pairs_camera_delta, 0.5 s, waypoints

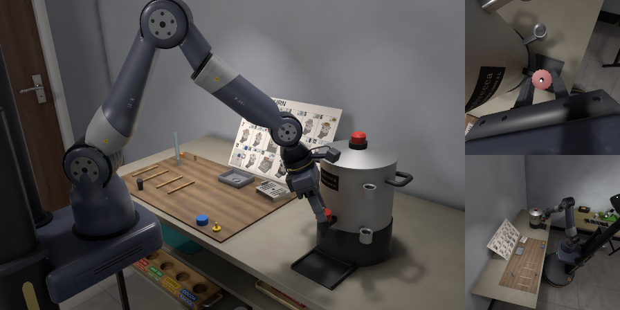R 211 135 994, 42 87 26, -22 38 -90, 35. Base. Camera 1460, -6 -92 -38

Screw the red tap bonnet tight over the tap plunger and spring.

position x=+0 y=+0 z=-1 rotation rx=-0.2 ry=-3.2 rz=-1.3 grip=+11 | base forward=+0 left=+0 turn_left=+0.0
